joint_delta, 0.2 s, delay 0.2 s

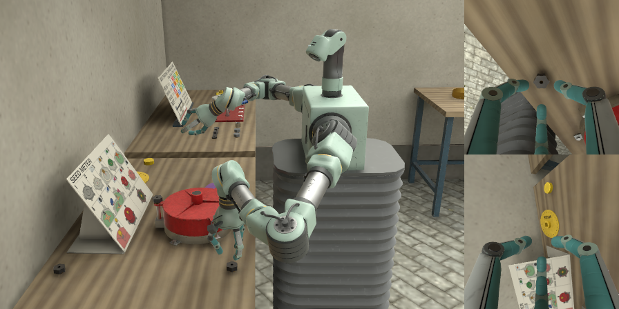R joints 81 66 -80 130 65 -100 -39, 557 -354 235, 79 -21 -58, -35 61 -71, 38, tips 0 -27 147, 23 14 146, -23 13 146. L joints 45 62 -49 134 121 -129 -71, 342 300 72, 0 0 -100, 100 -1 0, 48, tips 0 32 146, 28 -16 147, -27 -16 146. Torso joints 374. Base. Camera 255 1487 844, 6 -93 -37, -100 -5 -3

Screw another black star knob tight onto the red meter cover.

R500500500500500500500499t500500499i500500500m500500500 L416478517475400536452499t500499499i500500500m500500500 B500500500
